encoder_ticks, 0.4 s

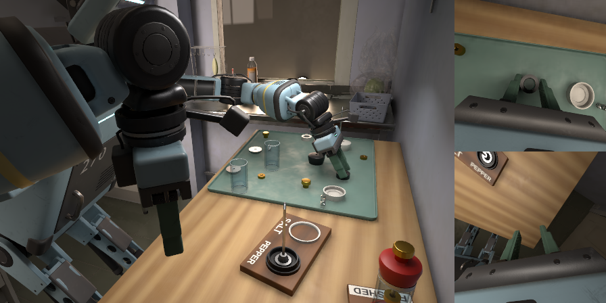R joints 141 67 -86 111 -74 108 -162, 438 -351 1041, 0 0 -100, 49 -87 0, 39. L joints 109 33 -81 72 -112 62 24, 721 211 847, 48 -14 -87, -29 -96 0, 37. Torso joints 361. Base. Camera 579 -619 1272, -22 89 -41, 98 21 -5
3647,2805,1067,3316,1207,3273,207,39,3283,2420,1127,2863,772,2752,2326,37,361,0,0,2048

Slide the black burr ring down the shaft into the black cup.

3647,2806,1067,3316,1207,3273,207,39,3313,2425,1140,2876,788,2789,2325,32,361,0,0,2048
